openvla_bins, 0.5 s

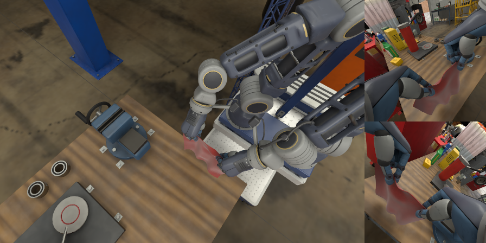R 46 51 621, 14 46 88, -62 73 -28, 0, tips 12 32 106, 14 44 106, 5 37 53, -9 36 47. L 117 112 593, -25 1 97, 79 -58 20, 0, tips 12 -32 106, 14 -43 106, 5 -38 53, -8 -36 47. Camera 1664, 3 -45 -89

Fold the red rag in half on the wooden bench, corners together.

146 112 142 156 148 117 0 128 128 128 128 128 128 128 128 128 128 128 128 147 112 142 149 155 116 0 128 128 128 128 128 128 128 128 128 128 128 128
